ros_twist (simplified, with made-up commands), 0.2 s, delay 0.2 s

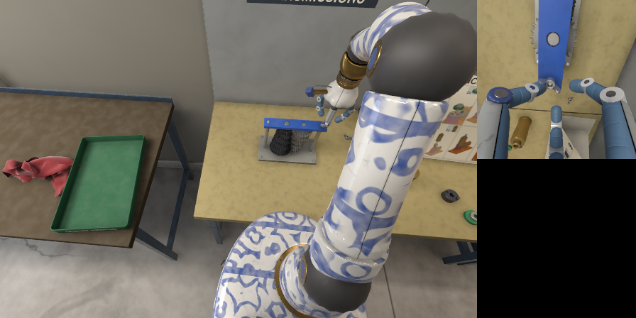R 526 -69 876, 0 0 -100, 92 -39 0, 40, tips 0 -25 145, 26 15 146, -26 15 146. Base. Camera 7 158 1453, 50 6 -86, 12 -99 0

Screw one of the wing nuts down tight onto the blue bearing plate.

twist: {linear: {x: 0.048, y: -0.012, z: 0.000}, angular: {x: -0.01, y: 0.02, z: -0.70}}
gripper: {position: 0.045}
thumb: {thumb_x: 0.000, thumb_y: -0.005, thumb_z: 0.001}
index: {index_x: 0.000, index_y: 0.000, index_z: 0.000}
middle: {middle_x: 0.000, middle_y: 0.000, middle_z: 0.000}
cmd_vel: {linear: {x: 0.000, y: 0.000}, angular: {z: 0.00}}
